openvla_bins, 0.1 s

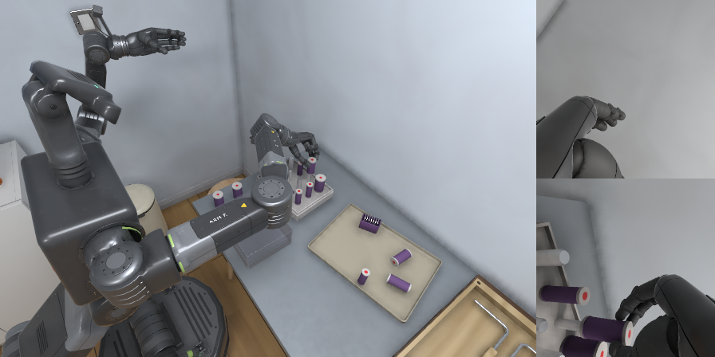R 148 -62 1018, 55 79 28, 58 -60 54, 23, tips 15 29 124, 24 67 125, 6 68 125, -10 43 56, -22 42 51. L -297 -423 910, 96 27 -9, -27 72 -64, 96, tips 15 12 123, 21 -106 124, 4 -106 125, -13 -107 122, -28 -104 102. Base. Camera 823, 0 -70 -71

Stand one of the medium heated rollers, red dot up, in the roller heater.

128 129 130 128 128 128 22 128 128 128 128 128 128 128 128 128 128 128 128 128 128 128 128 128 128 128 128 128 255 128 128 128 128 128 128 128 128 128 128 128 128 128 128 128 128 128 128
